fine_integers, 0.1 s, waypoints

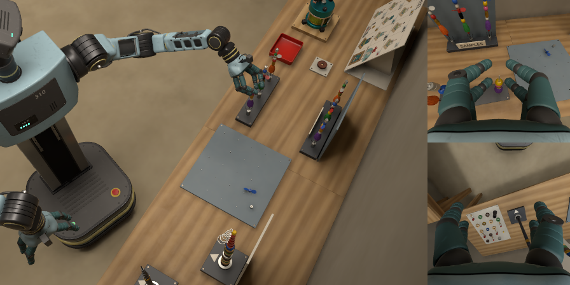R 499 -172 1132, 0 0 -100, 0 100 0, 112, tips 19 -66 131, 19 66 131, -19 66 131, -19 -66 131. L 439 654 981, 80 13 -59, 16 -99 0, 21, tips 19 19 131, 19 -19 131, -19 -19 131, -19 19 131. Base. Camera 966 -86 2239, -32 34 -88, 66 75 5
49950,-17202,113158,1,-31392,16,11170,1858,-6584,13116,1857,6569,13122,-1857,6569,13122,-1857,-6568,13122,43935,65386,98057,-27270,-2160,-13940,2124,1859,1880,13119,1857,-1863,13139,-1857,-1903,13119,-1857,1900,13101,0,0,0

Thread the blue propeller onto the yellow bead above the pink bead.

49965,-17283,113141,0,-31403,0,11170,1858,-6583,13117,1857,6567,13123,-1857,6567,13123,-1857,-6567,13123,42980,65093,98734,-27310,-2246,-13887,2151,1859,1954,13161,1857,-1859,13141,-1857,-1872,13107,-1857,1914,13095,0,-1,-1
